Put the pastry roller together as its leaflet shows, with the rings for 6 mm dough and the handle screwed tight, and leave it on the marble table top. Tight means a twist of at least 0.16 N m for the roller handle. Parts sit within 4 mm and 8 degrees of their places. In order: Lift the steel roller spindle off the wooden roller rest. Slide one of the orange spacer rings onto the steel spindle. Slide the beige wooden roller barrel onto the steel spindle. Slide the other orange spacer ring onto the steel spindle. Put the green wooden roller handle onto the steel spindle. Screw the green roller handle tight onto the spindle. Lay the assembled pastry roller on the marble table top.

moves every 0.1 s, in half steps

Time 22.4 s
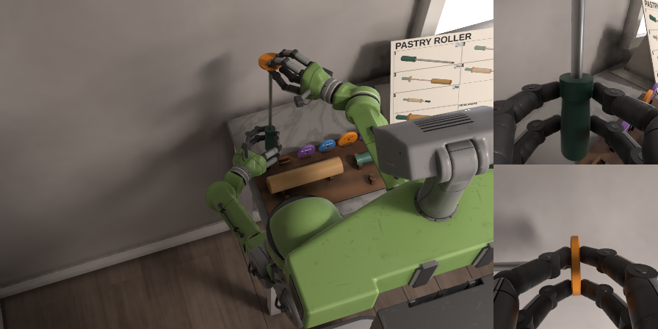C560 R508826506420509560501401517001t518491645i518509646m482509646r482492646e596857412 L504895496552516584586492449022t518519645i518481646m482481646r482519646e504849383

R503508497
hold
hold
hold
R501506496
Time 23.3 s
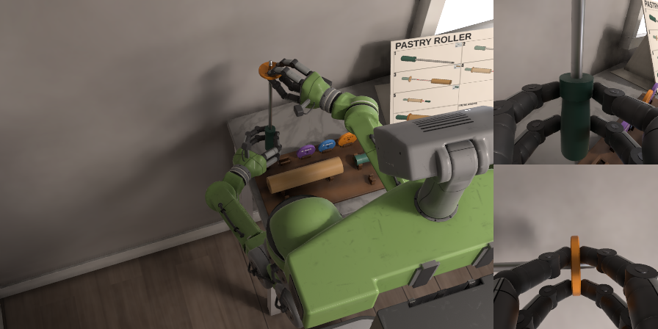C560 R508835505420508560502401517001t518491645i518509646m482509646r482492646e598859408 L504895496552516584586492449022t518519645i518481646m482481646r482519646e504849383

R500582484
R500590482
R500594480
R502592480
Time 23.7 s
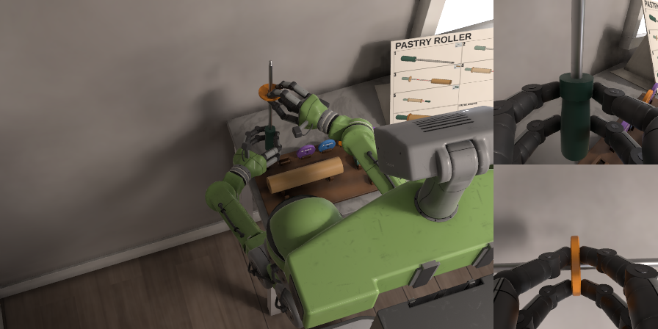C560 R507854501420508560502401517001t518492645i518509646m482509646r482492646e602862402 L504895496552516584586492449022t518519645i518481646m482481646r482519646e504849383

R502590482
R501582484
R501572486
R501552488
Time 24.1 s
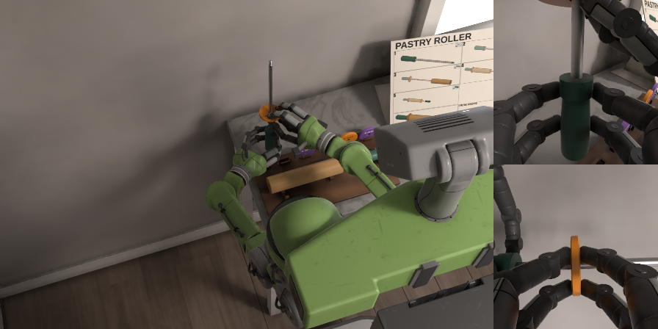C560 R507873498420508560503401517001t518492645i518509646m482509646r482492646e604864399 L504895496551516584586492449022t518519645i518481646m482481646r482519646e504849383

R500532490
R501514496
hold
hold
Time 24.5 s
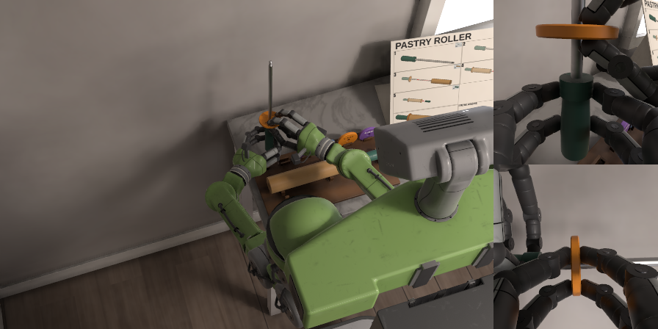C560 R507877497420508560503401517001t518492645i518509646m482509646r482492646e604864399 L504895496552516584586492449022t518519645i518481646m482481646r482519646e504849383

hold
R500496498t500515493i500477488m500477488r500523488
R500494498t500499500i500499500m500499500r500501500
R501492496i500501500m500501500r500499500
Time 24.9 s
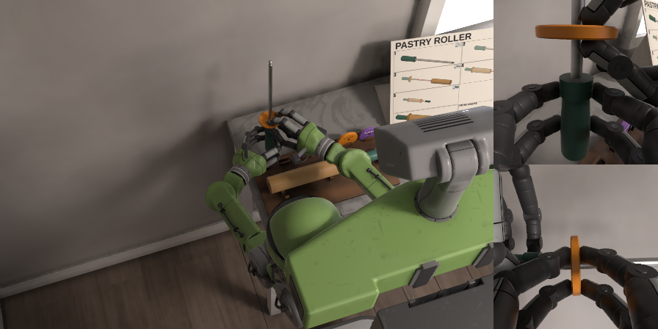C560 R507877497420508560502401517003t518490646i518509646m482510646r482491646e604864399 L504895496552515584586492449022t518519645i518481646m482481646r482519646e504849383

R505494495t500499500i500501500m500501500r500499500
R515494489t500499499i500501499m500501499r500499499
R527492479t500498499i500502499m500502499r500498499
R540494468t500491500i500510500m500510500r500490500
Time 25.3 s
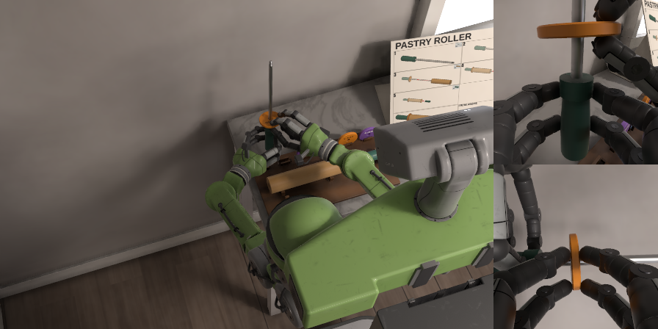C560 R510876495420508560502401517008t518488645i518512646m482512646r482488646e607864396 L504895496552516584586492449022t518519645i518481646m482481646r482519646e504849383

R547496461498502498500t500485501i500515500m500515500r500485500
R542504460492506492500t500481501i500518500m500518500r500482500
R532514464485510486500t500482500i500518500m500518500r500482500
R523522468480514481500t500487500i500515500m500515500r500485500
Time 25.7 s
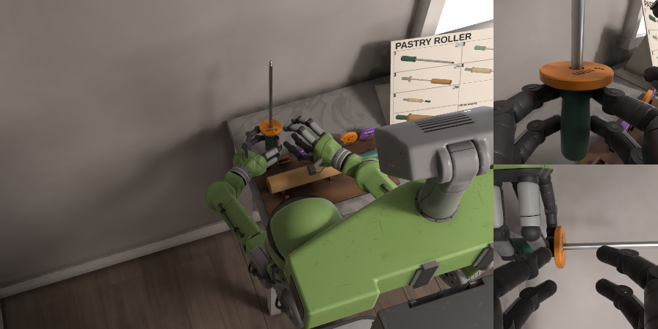C560 R518877488423515562498402521041t518470646i518528646m482528646r482472646e614864386 L504895496552516584586492449022t518519645i518481646m482481646r482519646e504849383

R517528471478518479500 L500498498
R516530473477520476500
R519532471473520476500
R519532469473522474500
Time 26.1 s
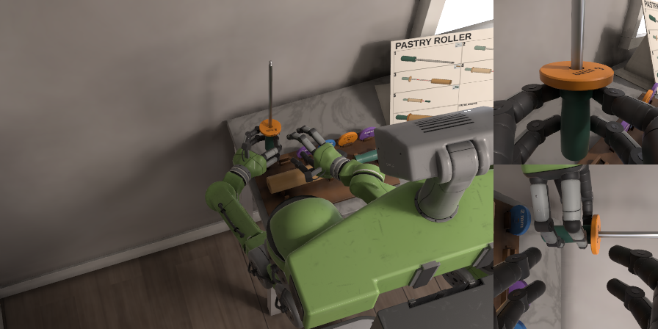C560 R523886481438542566485411542063t518461646i518539646m482539646r482461646e616862384 L504895496552516584586492449022t518519645i518481646m482481646r482519646e504849383

R519532469473522474500
R517532471473522476500
R517534471471522473500
R517534471471520473500
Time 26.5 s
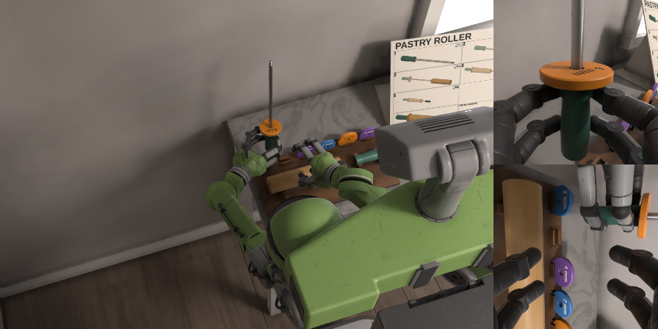C560 R528894474459565564477425562063t518460646i518539646m482540646r482460646e614862387 L504895496552516584586492449022t518519645i518481646m482481646r482519646e504849383

R515534470471520473500
R511536476475518476500
R510538484478516481500
R506532493484510488500
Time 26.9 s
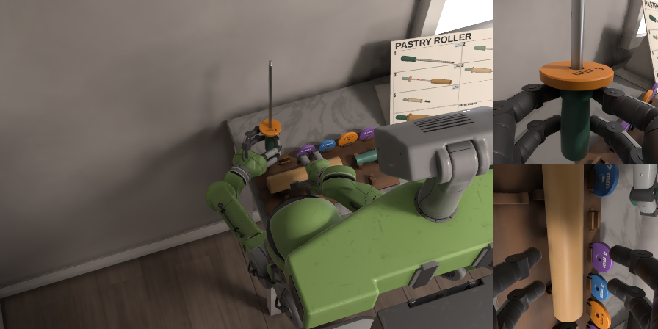C560 R531902470480581555475442578063t518460646i518540646m482540646r482460646e607861392 L504895496552516584586492449022t518519645i518481646m482481646r482519646e504849383

R500524500491504494500
R499514504
hold
hold
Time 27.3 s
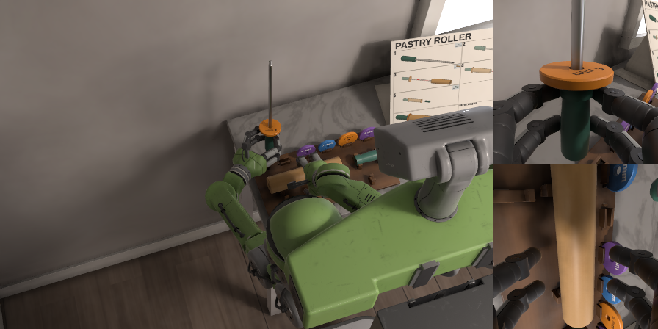C560 R531906470484584552475446580063t518460646i518540646m482540646r482460646e605861394 L504895496552516584586492449022t518519645i518481646m482481646r482519646e504849383

R502504502
R500514508
R497524514
R498530518
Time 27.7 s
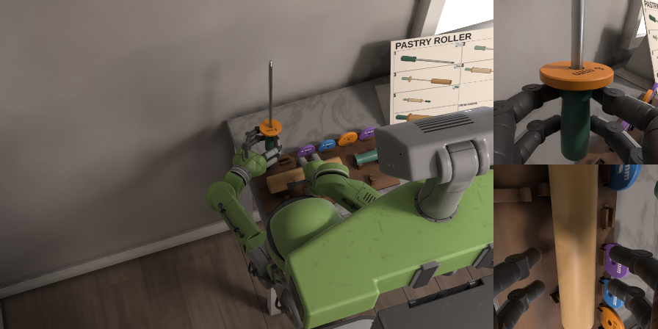C560 R531909472484584552475446580063t518460646i518540646m482540646r482460646e604861395 L504895496552516584586492449022t518519645i518481646m482481646r482519646e504849383

R498532520
R498530520
R499524514502500498500
R500516508
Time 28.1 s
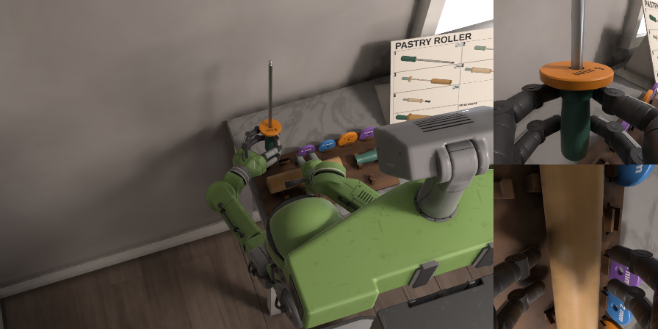C560 R530916477484584552475446580063t518460646i518540646m482540646r482460646e601861397 L504895496551516584586492449022t518519645i518481646m482481646r482519646e504849383

R500508502
hold
Rt500498501
R502502500500500500500
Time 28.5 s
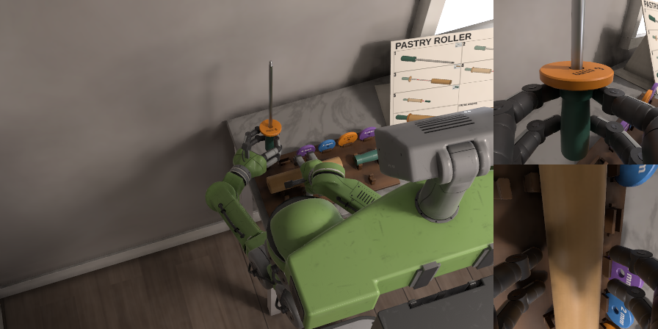C560 R530917477484584552475446580062t518462646i518539646m482540646r482460646e601861397 L504895496552516584586492449022t518519645i518481646m482481646r482519646e504849383

hold
hold
R500506500t500498501
R500506502502504498500
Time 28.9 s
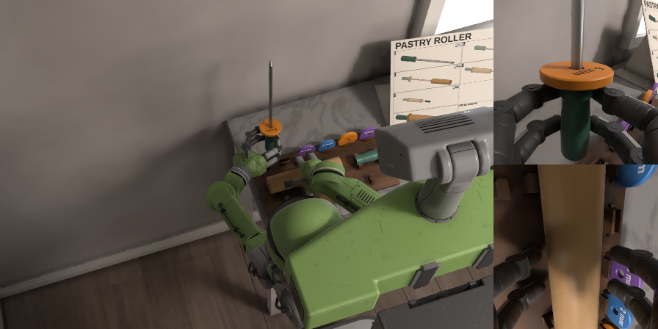C560 R529917477484584552475446580063t518461646i518540646m482540646r482460646e601861398 L504895496552516584586492449022t518519645i518481646m482481646r482519646e504849383

R500508502t501497501
R497510503503504497500
Lt500470484i500542476m500541476
hold
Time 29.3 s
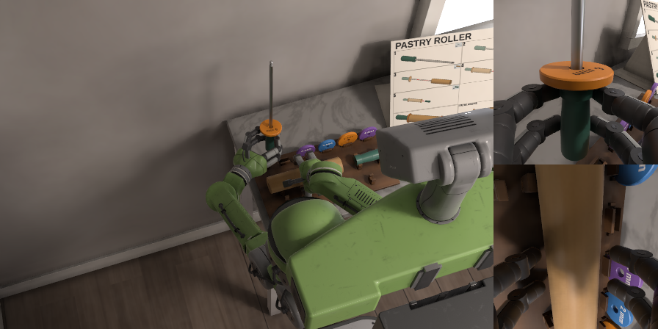C560 R529917477486584552475446581063t518460647i518539646m482540646r482460646e599861399 L504895495552516584586492449022t518519645i518481646m482481646r482519646e504849383

hold
R498512502504504501500
R497514503
R497516503
